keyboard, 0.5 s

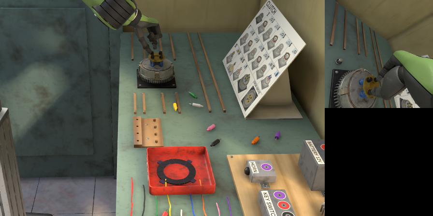R -17 686 1513, 32 94 -12, 55 -8 83, 8, tips 15 30 125, 15 63 126, 6 44 75, -10 40 66. Base. Camera 814, 2 53 85, 100 -3 0

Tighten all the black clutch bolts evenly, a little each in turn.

> a1 f8 w13 k5 q44 l15 x1
